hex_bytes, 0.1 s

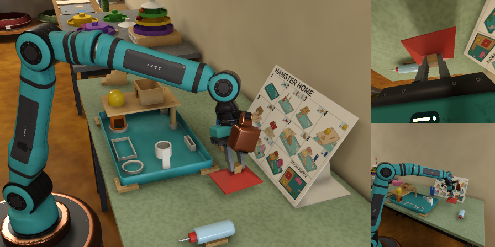R 140 624 889, 15 93 -33, 90 1 44, 23. Base. Camera 739, 0 48 88, 100 0 0

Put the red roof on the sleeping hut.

8E17FC73B7CB81874CFFF800800800
